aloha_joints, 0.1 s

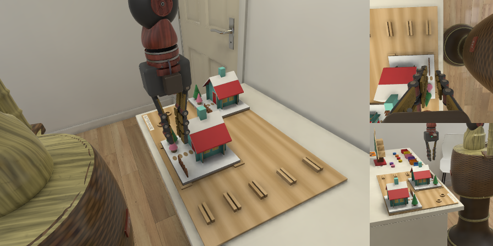R joints -17 -11 37 124 0 29 93, 352 99 166, 0 0 -100, -97 -23 0, 18. Torso joints 251. Camera 338 -312 475, 8 82 -57, 98 -17 -11
[-0.295, -0.191, 0.651, 2.168, 0.005, 0.510, 1.628, 0.14, 0.251]

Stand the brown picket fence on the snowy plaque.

[-0.274, -0.231, 0.610, 2.184, 0.000, 0.584, 1.612, 0.14, 0.251]
